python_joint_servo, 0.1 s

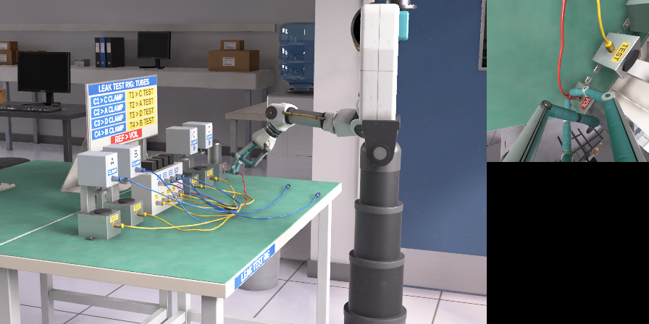R joints -1 41 21 79 48 -54 -16, 527 -723 34, 64 -12 -76, 74 -13 66, 37, tips 0 53 154, 11 4 199, -10 3 198. Torso joints 467. Base. Camera -21 1854 562, 19 -96 -18, -98 -20 0
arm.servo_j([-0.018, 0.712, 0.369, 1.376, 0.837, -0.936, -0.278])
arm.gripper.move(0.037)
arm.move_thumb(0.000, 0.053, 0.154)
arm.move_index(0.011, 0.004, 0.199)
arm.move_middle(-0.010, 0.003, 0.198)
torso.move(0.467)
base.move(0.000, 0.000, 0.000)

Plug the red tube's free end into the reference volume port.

arm.servo_j([-0.008, 0.714, 0.361, 1.366, 0.836, -0.934, -0.279])
arm.gripper.move(0.023)
arm.move_index(0.004, 0.002, 0.197)
arm.move_middle(-0.003, 0.003, 0.196)
